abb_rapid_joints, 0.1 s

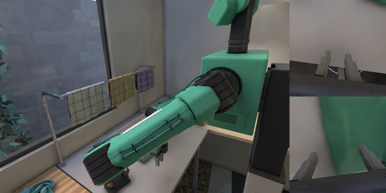R joints 52 16 -84 94 53 -87 -14, 476 17 71, -1 0 -100, 100 2 -1, 85. L joints 54 50 -98 131 49 -80 87, 329 183 104, -1 0 -100, 1 -100 0, 29. Torso joints 793. Base. Camera -40 773 730, 56 -75 -34, -81 -58 -5
T_ROB_R: MoveAbsJ [51.6,15.7,-84.4,93.8,53.1,-87.4,-13.7], vmax, fine, tool0;
T_ROB_R: g_MoveTo 85.0;
T_ROB_L: MoveAbsJ [54.2,50.0,-98.1,130.8,49.2,-79.7,86.8], vmax, fine, tool0;
T_ROB_L: g_MoveTo 28.6;
Set_torso [792.9];
Set_base [0.0,0.0,0.0];

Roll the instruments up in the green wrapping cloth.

T_ROB_R: MoveAbsJ [50.6,14.5,-85.1,91.8,51.6,-85.9,-13.7], vmax, fine, tool0;
T_ROB_R: g_MoveTo 79.0;
